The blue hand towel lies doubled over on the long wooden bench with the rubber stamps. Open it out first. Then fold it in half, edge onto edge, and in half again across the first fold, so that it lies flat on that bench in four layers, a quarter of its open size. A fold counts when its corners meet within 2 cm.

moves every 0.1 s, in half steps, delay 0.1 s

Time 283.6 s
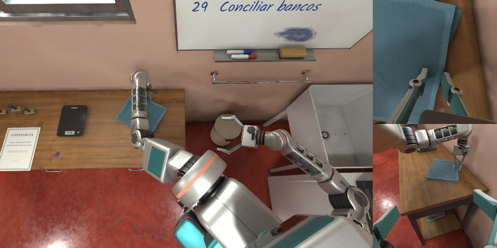C573 R538718308415548523517484597144e653689234 L429780382499600498546502589030e441718300

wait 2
L500502500500500500490
L500502500500500500490
L500502500500500500490
hold
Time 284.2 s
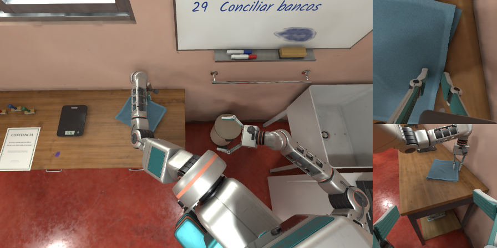C573 R538718308415548523517484597144e653689234 L429780382499600498546502589023e441718300

L500500500500500500490
L500500500500500500490
L500500500500500500490
L500502500500500500493
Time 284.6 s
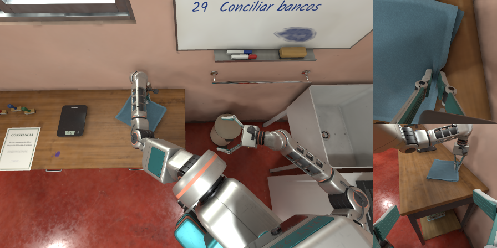C573 R538718308415548523517484597144e653689234 L429780382499600498546503589011e441718300

L500502500500500500494
hold
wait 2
L497488496507500495500
L496476491514500491500
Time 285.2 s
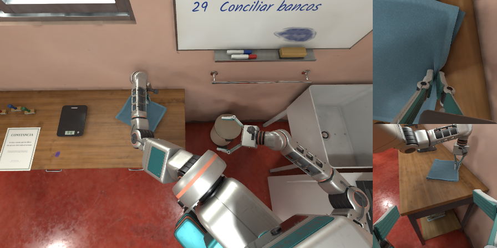C573 R538718308415548523517484597144e653689234 L429780382499600498546503589008e441719299

L492468482525500486500
L486468475534500482500
L483474468538500479500
L479480464541500479500
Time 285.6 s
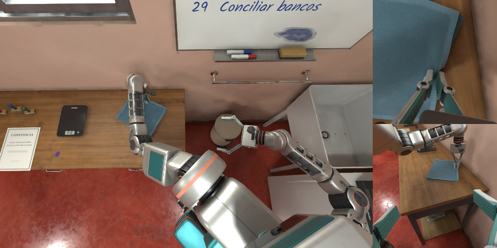C573 R538718308415548523517484597144e653689234 L428776380505599509545490589008e439722291

L478486461541500479500
L479490459543500480500
L477494458543500480500
L476496456543500480500e543554423
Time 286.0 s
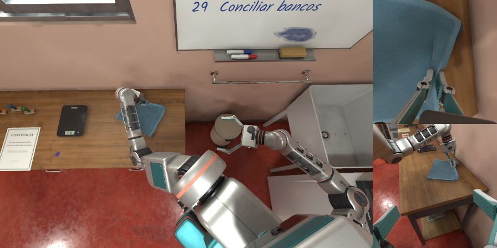C573 R538718308415548523517484597144e653689234 L425774374517594531543465583008e441731276

L475498453541500479500e548550431
L474500450541500479500
L473502445541500479500
L468500437543500478500
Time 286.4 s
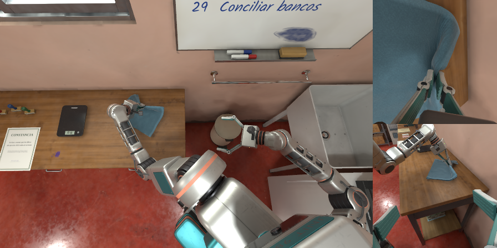C573 R538718308415548523517484597144e653689234 L421773366527581551537442572007e448739264

L460494422543500480500
L451484408540498480500e521514439
L445474394532500483500e507500436
L443468390524500488500e493490437
